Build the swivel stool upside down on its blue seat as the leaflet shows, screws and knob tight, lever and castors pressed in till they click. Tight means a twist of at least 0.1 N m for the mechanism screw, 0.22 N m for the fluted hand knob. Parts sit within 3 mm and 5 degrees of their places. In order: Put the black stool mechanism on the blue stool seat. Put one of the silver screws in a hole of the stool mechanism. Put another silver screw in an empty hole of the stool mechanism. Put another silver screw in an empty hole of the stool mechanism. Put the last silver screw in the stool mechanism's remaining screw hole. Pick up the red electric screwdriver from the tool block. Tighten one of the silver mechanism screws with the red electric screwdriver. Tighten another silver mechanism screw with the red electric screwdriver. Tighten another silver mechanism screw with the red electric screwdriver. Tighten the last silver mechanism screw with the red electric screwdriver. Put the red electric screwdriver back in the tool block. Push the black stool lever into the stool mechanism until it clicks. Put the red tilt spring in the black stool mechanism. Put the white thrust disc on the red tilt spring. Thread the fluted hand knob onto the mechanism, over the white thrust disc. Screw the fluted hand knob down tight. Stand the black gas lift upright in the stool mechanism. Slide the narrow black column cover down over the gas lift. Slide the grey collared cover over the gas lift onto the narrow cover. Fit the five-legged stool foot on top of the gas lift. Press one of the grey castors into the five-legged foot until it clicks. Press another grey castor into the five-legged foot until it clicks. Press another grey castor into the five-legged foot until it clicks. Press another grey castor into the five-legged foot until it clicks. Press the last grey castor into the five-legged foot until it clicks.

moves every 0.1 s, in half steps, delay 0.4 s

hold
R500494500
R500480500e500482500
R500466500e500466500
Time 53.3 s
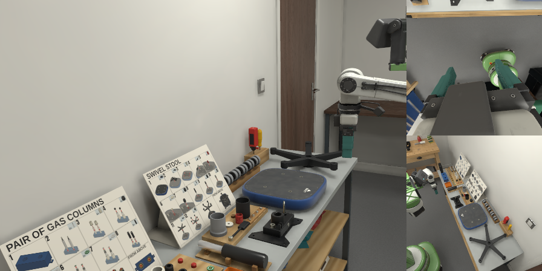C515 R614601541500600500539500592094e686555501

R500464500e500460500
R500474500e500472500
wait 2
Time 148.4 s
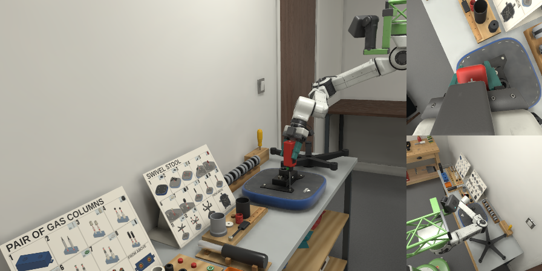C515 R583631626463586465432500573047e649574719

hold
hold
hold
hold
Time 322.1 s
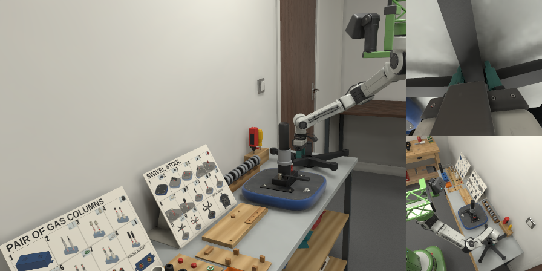C515 R627681751500600500554500584047e696583718

hold
R501500502500500500460
R501500502500500500490
R501500502500500500490
R500500500500500500490
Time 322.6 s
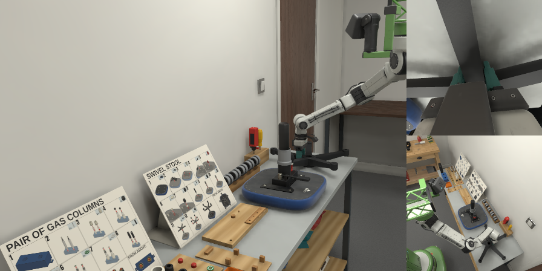C515 R627681751500600500553500584042e696583718

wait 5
R501486502e504486507
R503470500
R501448502
R499432498
R498414501
R500398500e521446527
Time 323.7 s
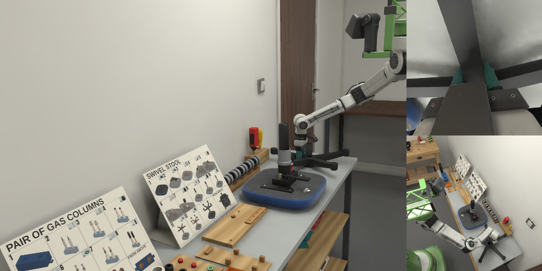C515 R627680751499600500554500584042e698582719

R501392502e521442527
R500396500e515444524
R499400498e514446519
R497398497e510446518
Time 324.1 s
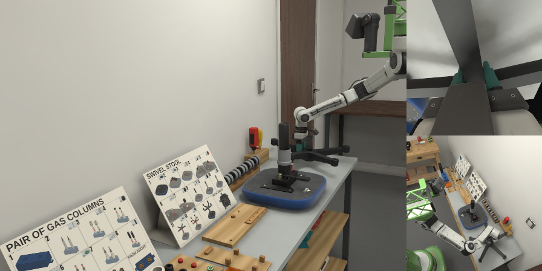C515 R627666751499600501554500584042e704574723

R495398491e506444516
R491402484e503448513
R485406471e496452511
R478412459e487458509
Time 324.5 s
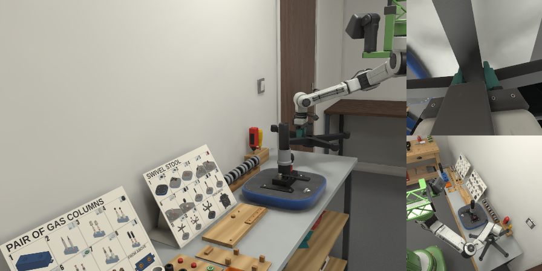C515 R627645751499600501554500584042e708563727

R470422447e480460507
R465430438e473464505
R464438431e466470503
R464442431e462474501
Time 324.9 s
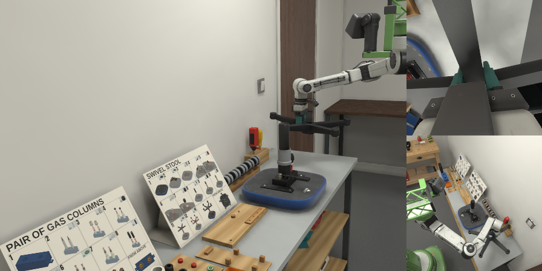C515 R625627746499600501554500584042e709554729

R461444428e457474500
R463444429e455468499
R463444429e453466498
R463444429e451472495
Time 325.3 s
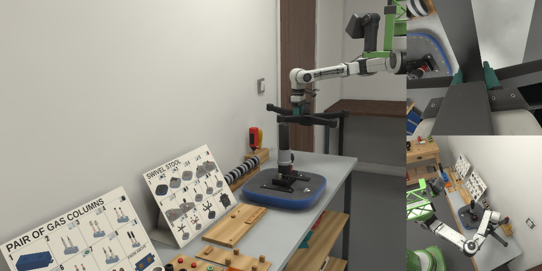C515 R617613734499600501554500584042e703548730

R461442430e445472492
R463444429e447470490
R463446429e443466489
R463444429
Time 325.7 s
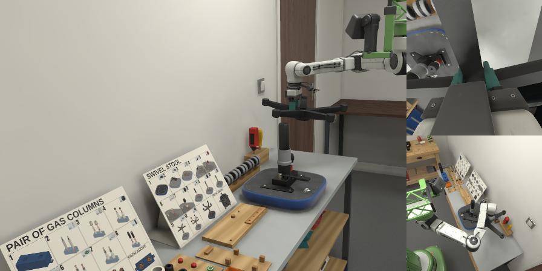C515 R609603719499600501554500584042e694542730

R463446429
R465448435
R478464459
hold
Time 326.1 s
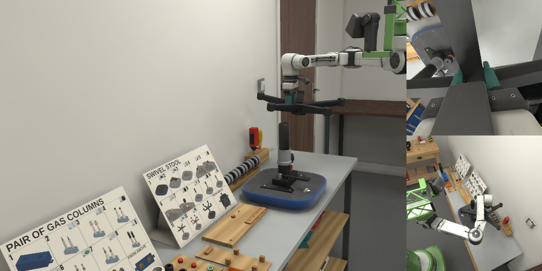C515 R601592704499600501554500584042e683536727

R502494499
hold
R502494499499500496500
hold
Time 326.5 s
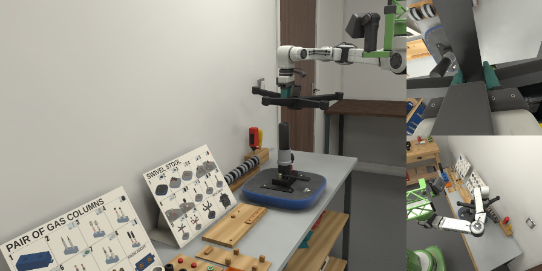C515 R595585693499600501554500584042e675533725

R502494499497500497500
R503494500497500497500
hold
R491496481497500497500e483494493
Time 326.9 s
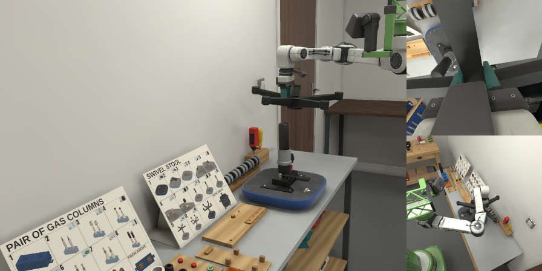C515 R595585693499600501554500584042e675533724

R473498450496500495500e453494480
R457502426496500493500e429496466
R452502420e424496460
R452500420498498494500e431500459
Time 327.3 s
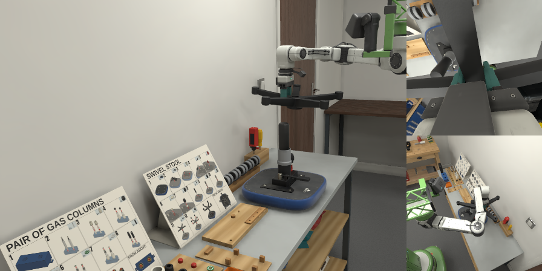C515 R595585693500600500554500584042e674533724

R454502419496498495500e428500454
R455506423495498494500e437504454
R461508430e444510456
R473512450497500497500e461508467
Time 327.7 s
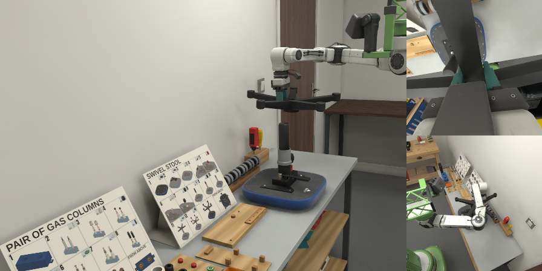C515 R584586676503600499554500584042e659533717

R486524472497500497500e479512481
R495524491
R500520497
R503518500
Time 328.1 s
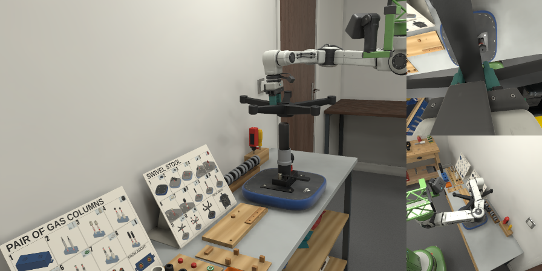C515 R576589663505600497553500585042e647535708

R503514500
R501512502
R500512500
R501508502
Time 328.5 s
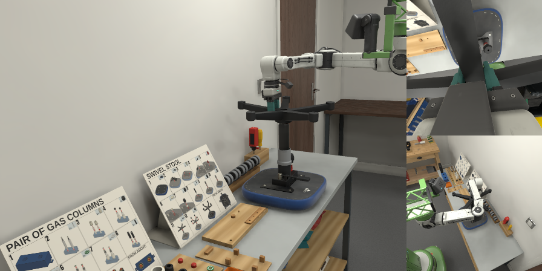C515 R575595661505600497553500585042e646538707

hold
hold
R502494499
hold
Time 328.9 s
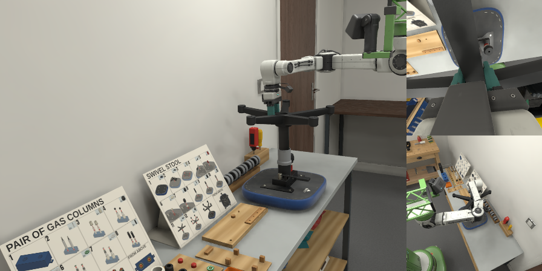C515 R575599661505600497553500585042e646540707

R502496499
R502504499
R502514499
R503520500
R503518500
R502512499
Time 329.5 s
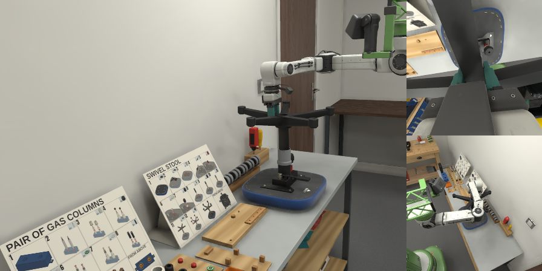C515 R575600661505600497553500585042e646541707

R502508499
R500506500e497502497
R501504502e499500498
Re500496500
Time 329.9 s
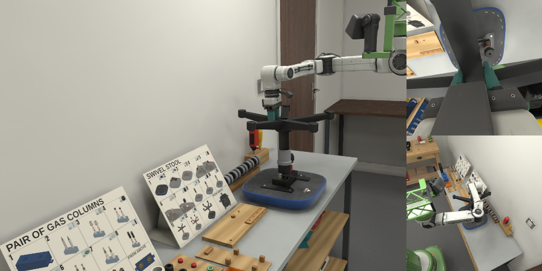C515 R575605661505600497553500585042e646544707

hold
hold
hold
R498502501501500502510
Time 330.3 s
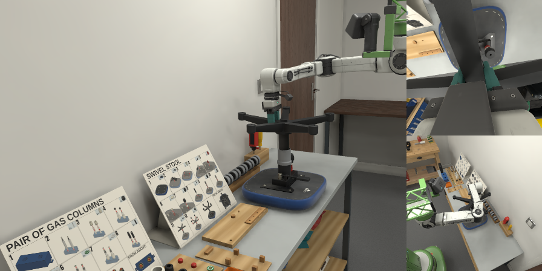C515 R575607661506600496553500585042e646545707

R497500503501500502505
R497498503
hold
hold
R500496500
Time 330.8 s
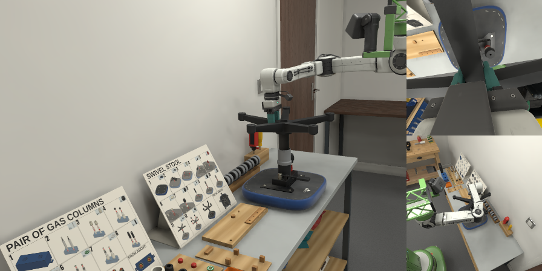C515 R575607661505600496553500585042e646545707

R500478500
R502456499
R502436499e498458501
R500422500
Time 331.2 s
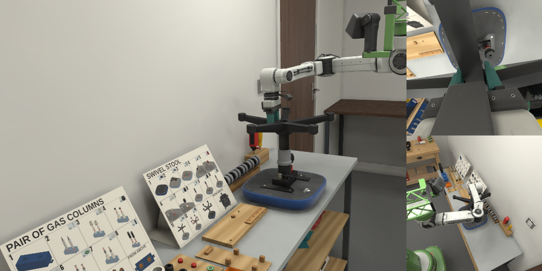C515 R574607661505600497553500585047e646544707

R500408500
R502408499
R502440499
R500478500
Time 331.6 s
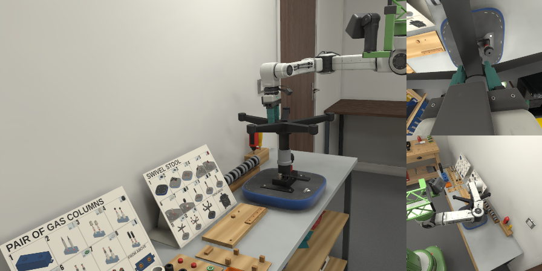C515 R574597661505600497553500585047e646537707

hold
hold
hold
hold
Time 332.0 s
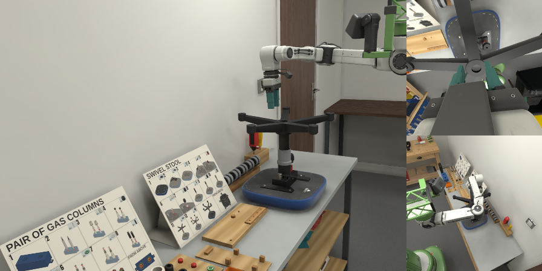C515 R574582661505600497553500585047e646531706

R500500500498498501500
R498500504497494503500
R495502507495490504500e509498508
R492502509494486505500e511502509
R492502512492480509500e513504512
R490502516491476511500e520512517
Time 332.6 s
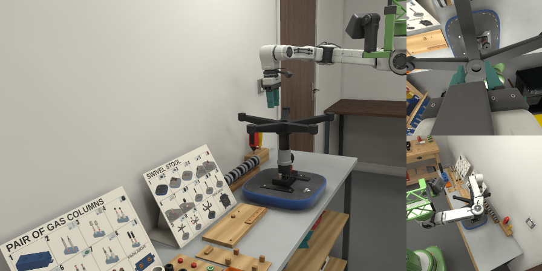C515 R574582661505600496552501585047e646531707

R489502520489474512500e520510517
R484500522487470516500e525512520
R484502524489468520500e527516522
R484500530490466522500e527518522
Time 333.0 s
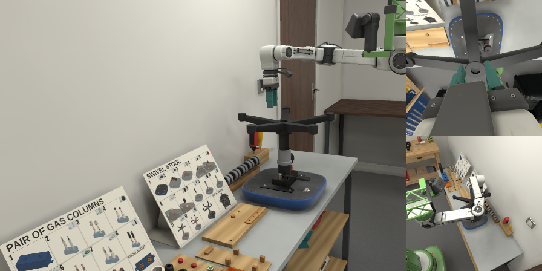C515 R573583664500600491541508591047e649532709

R483500533492462525500e531522524
R482496537494460529500e538520525
R481496540493460532500e541520526
R481490545496458535500e542520524
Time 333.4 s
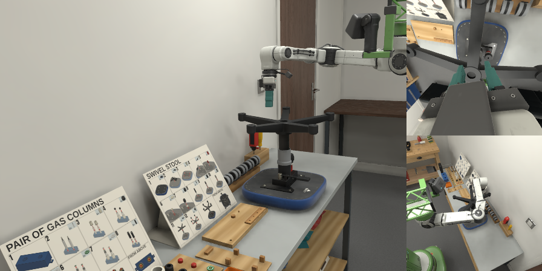C515 R569583669491598482519519596047e654535713

R482490550501458538500e541524523
R482488553506460540500e542524522
R483488554507460542500e544526520
R486482557511462543500e547518520
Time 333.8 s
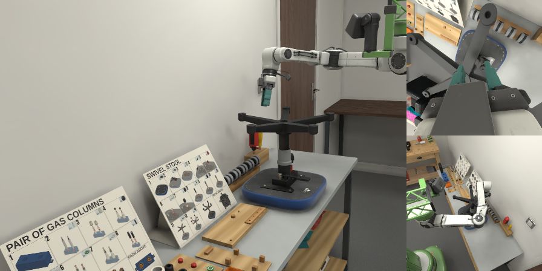C515 R565583677477593473486524596047e662540718

R490482562515464545500e545520519
R493480562519468544500e547520518
R494478563521470543500e544520515
R495478562522472541500e542522512
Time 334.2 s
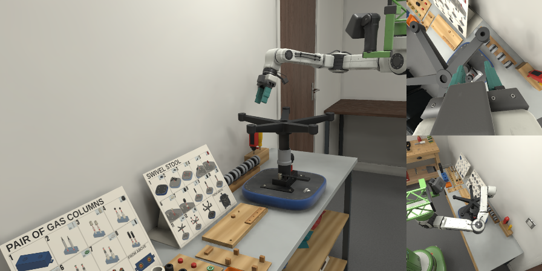C515 R562580688459585467452511587047e671544723

R498478562524476540500e540522510
R501480560527478537500e539520509
R504478557527482535500e538518507
R504480554525484532500e534518505
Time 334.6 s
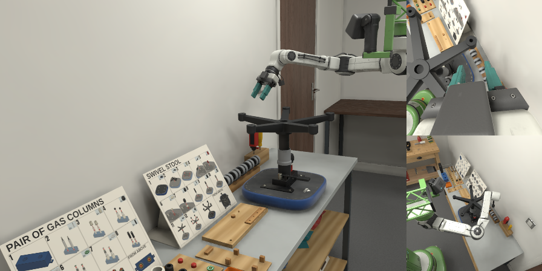C515 R560576701442574467434481573047e680548726

R506480550525486529500e532518504
R508484546524490524500e530514504
R507484539521492521500e524510503
R507488533517494517500e518506503
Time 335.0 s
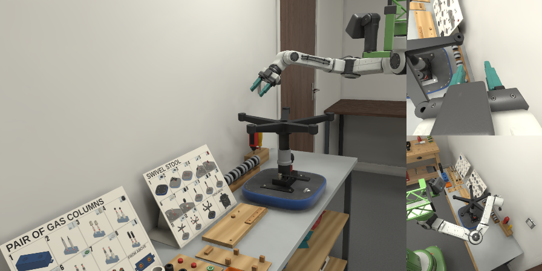C515 R561572714429563470433451556047e688552727

R507490526515496514500
R506492519511498509500
R503494510505498506500
R501496504503498503500
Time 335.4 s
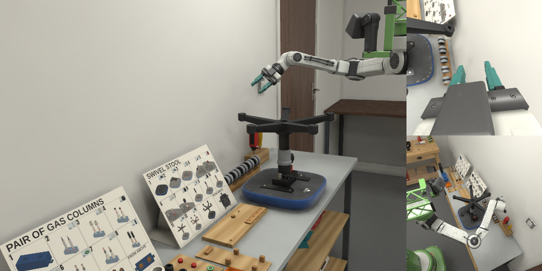C515 R562568723421555474440432541047e693555728

hold
R500500500
hold
hold
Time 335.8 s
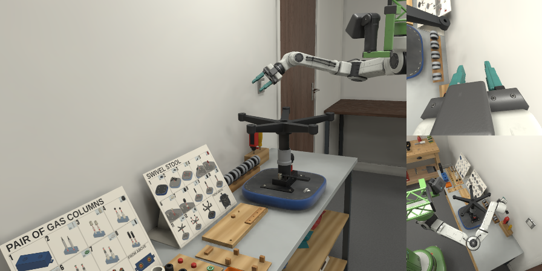C515 R563567727418551476443426536047e695556728

hold
R500508500e500508500
R500520500e500520500
R500534500e500534500
R502544499e500544500
R502554499e502552499
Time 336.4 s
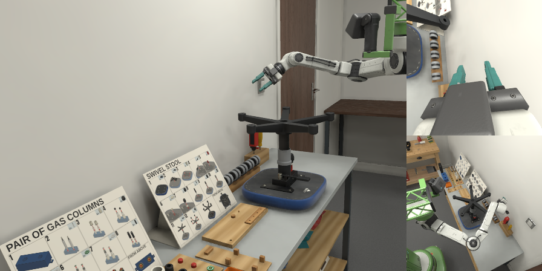C515 R563568727418551476443426535047e694556728

R500550500e502548499
R500542500e500542500
R500540500e500540500
R500538500e500540500
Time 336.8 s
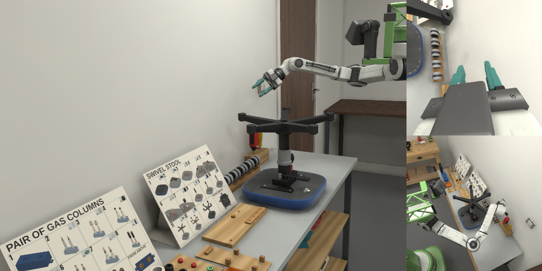C515 R563577727418551476443426535047e695565728

R500538500e500540500
R500538500e500540500
R500540500e500540500
R500538500e500540500
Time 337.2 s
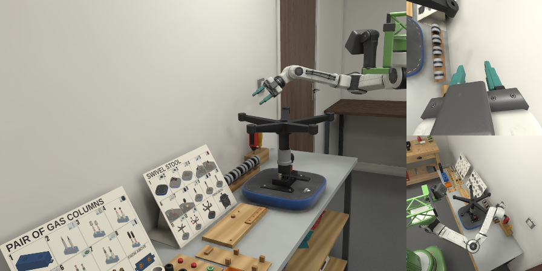C515 R563586727418551476443426535047e695574728

R502540499e500540500
R502538499e500538500
R500534500e500536500
R500532500e500536500
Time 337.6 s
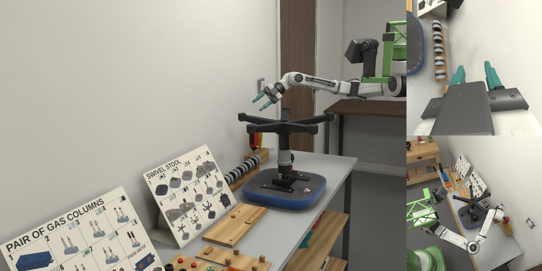C515 R563595727418551476443426535047e695583728

R500528500e498532501
R500518500e500522503
hold
hold
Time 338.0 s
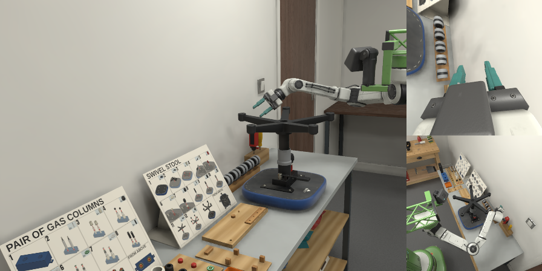C515 R563602727418551476443426535047e695590728

hold
hold
hold
R504542505500500500521
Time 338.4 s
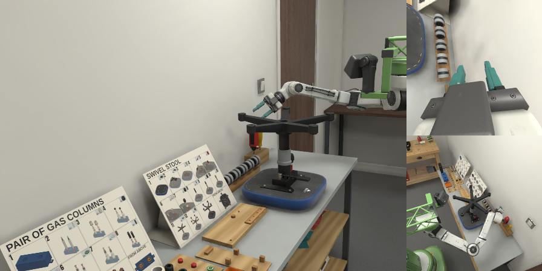C515 R563604727418551476443426535047e694593728

R508586509
R508608512e514558485
R508604512e513552484
R511604509e511554482
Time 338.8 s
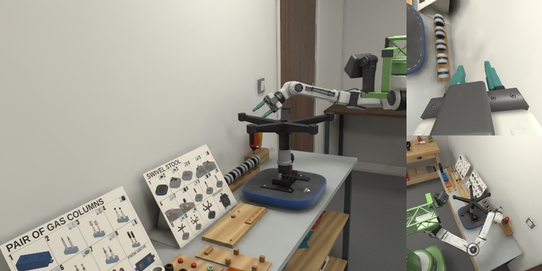C515 R563607727418551476443426535047e695595728

R511606506e510556481
R510602499e509552479
R510602494502502499500
R511602485
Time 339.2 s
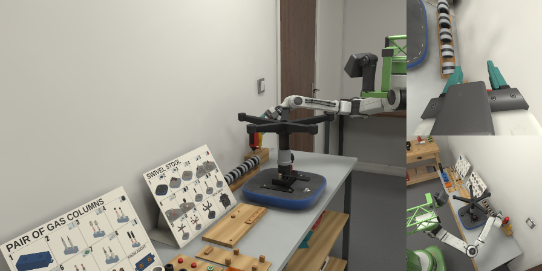C515 R565633730418551476443426535068e697607724

R511596482
R506560489
R503520497
hold
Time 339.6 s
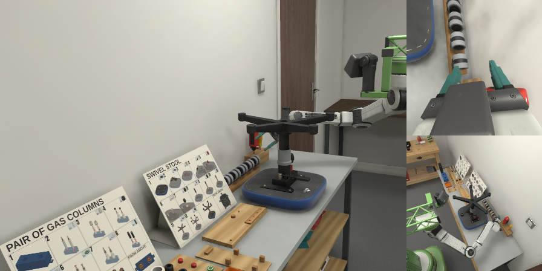C515 R567652728418552476443426535068e698619719

hold
hold
R479518491
R460536484e460506490
R456538483e455504488
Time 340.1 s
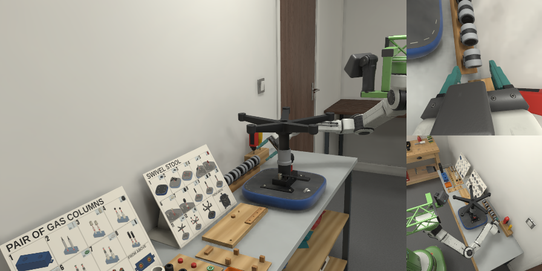C515 R568659727418552477443426535068e699623717

R467526489e464502492
R471520491
R471518491
R482510494
